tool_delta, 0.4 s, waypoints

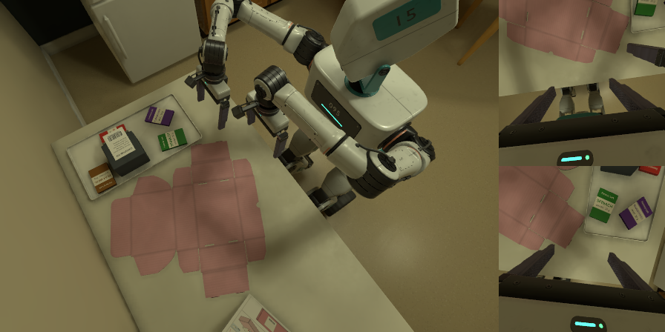R -123 879 570, -14 99 -10, -56 0 83, 128. L 56 801 429, 0 100 0, -56 0 83, 128. Base. Camera 1808, 1 92 38, 100 -1 0

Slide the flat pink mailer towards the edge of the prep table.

R517494512499501500467 L543476516499510500472 B500500500
